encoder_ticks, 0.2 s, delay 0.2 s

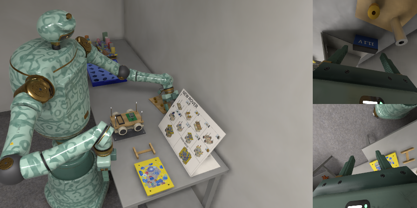R joints 45 73 -39 121 121 -121 68, 377 -366 223, 1 0 -100, -26 97 0, 62. L joints 47 25 -21 53 77 -80 -25, 629 309 62, 37 -35 -86, 69 72 0, 96. Torso joints 366. Base. Camera 606 -930 1008, -6 80 -59, 99 12 6
2555,2876,1608,3430,3419,673,2822,62,2580,2337,1810,2654,2929,1133,1764,96,366,0,0,2048

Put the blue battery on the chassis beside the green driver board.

2555,2876,1608,3430,3419,673,2822,62,2584,2319,1809,2599,2912,1178,1719,96,366,0,0,2048
